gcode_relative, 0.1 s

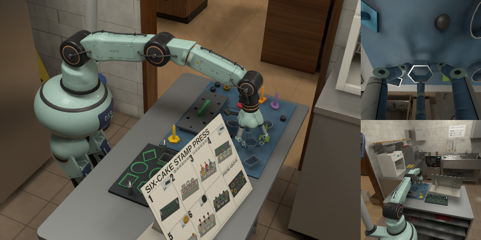R 715 -100 46, 11 -1 -99, 61 79 6, 43, tips 0 -30 146, 25 15 146, -25 15 146. Base. Camera 869 -1511 1211, -23 76 -61, 95 30 2

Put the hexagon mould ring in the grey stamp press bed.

G91 G1 X-16.4 Y2.8 Z9.3 A0.0 B0.3 C-0.5 S28.0
